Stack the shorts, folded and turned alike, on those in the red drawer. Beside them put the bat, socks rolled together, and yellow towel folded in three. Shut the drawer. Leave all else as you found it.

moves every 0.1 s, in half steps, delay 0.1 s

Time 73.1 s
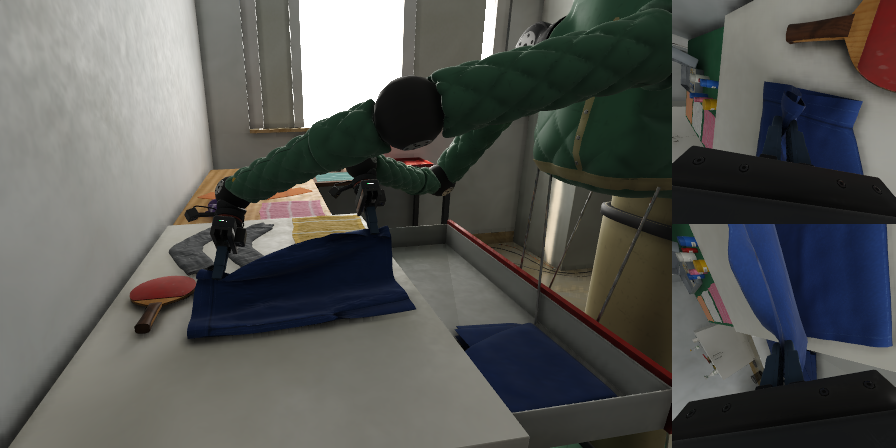C519 R522590491511570430489571569004e598581619 L433599451493570429489570571008e532509421

R501570518492500499500 L503536507488502500500
R502564512492500499500 L503532505490504500500
R501554506494500499500 L504526503492504501500
R502540502496500499500 L504518499494502501500
R504526499496500499500 L506512499
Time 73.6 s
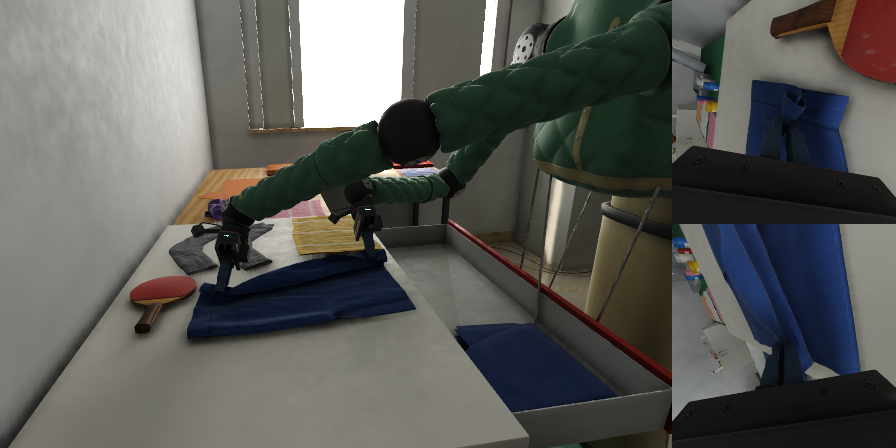C519 R522607495512565425490576564004e608584621 L432609454491563423490576564008e535518434

R504512499 L505504497498500500500
hold
R502498498
L505496497
hold
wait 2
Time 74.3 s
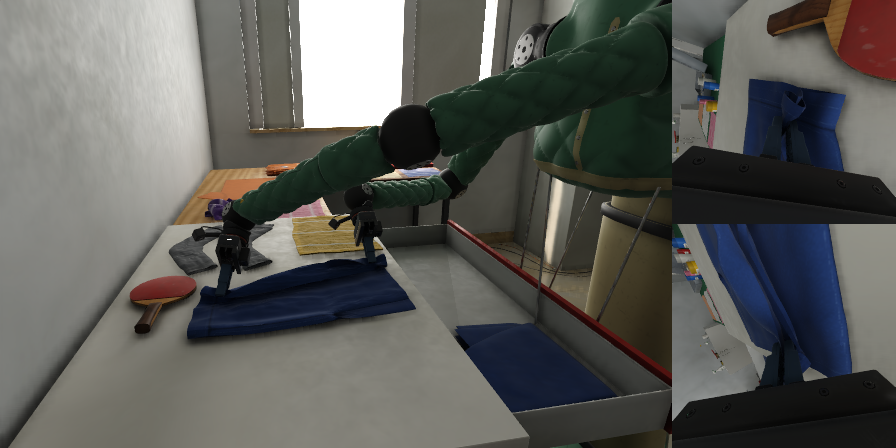C519 R522610495512564424490577563004e610585621 L433610454492562422490577563008e536520437

R503488494e494506489 L505490495
R504476490e490504488 L506486491
R505462485502500500500e482502489 L504480486
R505452481 L505476485502500500500
R506440473502500500500 L505470481504500501500
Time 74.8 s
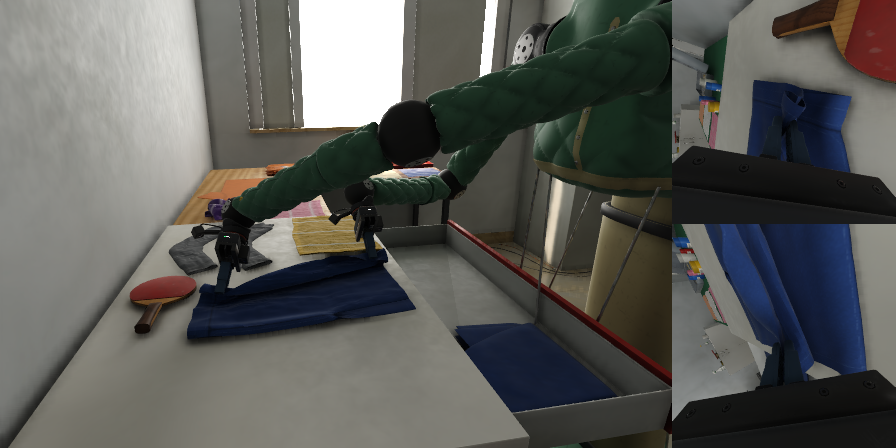C519 R522605493512565425490576564004e609585620 L433608452492562422490577563008e535518434

R508432465504500501500 L508466477504500501500
R509430459504500501500 L506464473504500501500e495480481
R507430457504500501500 L508466473506498499500
R507436455506500501500 L507468471508498499500
R510440449506500501500 L507470469508498499500
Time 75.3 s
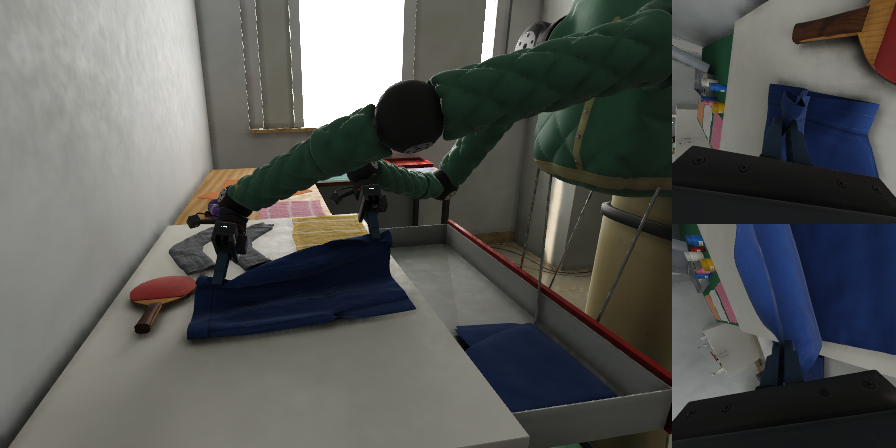C519 R523588484511568427490574567004e599584615 L433600447492566425490574566008e533510422

R511444445506498501500 L507474467508498499500
R511448441508498501500 L510476465508498501500
R512452437508500501500 L510478461508500501500
R513456433508500501500 L510480461510500500500
R513462433510500502500 L509482459510498500500e503494470
